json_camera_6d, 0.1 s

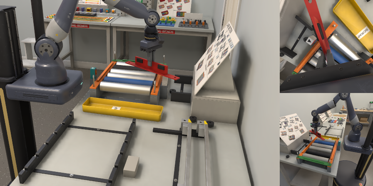R 55 -147 1462, 1 90 44, -69 32 -65, 8. Base. Camera 666, 3 -91 -42
{"arm": {"position": [0.055, -0.147, 1.462], "rotation": [0.727, 0.299, -0.619, -0.687, 0.323, -0.651], "gripper": 0.008}, "base": [0.000, 0.000, 0.000]}

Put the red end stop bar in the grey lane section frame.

{"arm": {"position": [0.002, -0.139, 1.439], "rotation": [0.885, 0.212, -0.416, -0.466, 0.375, -0.801], "gripper": 0.000}, "base": [0.000, 0.000, 0.000]}
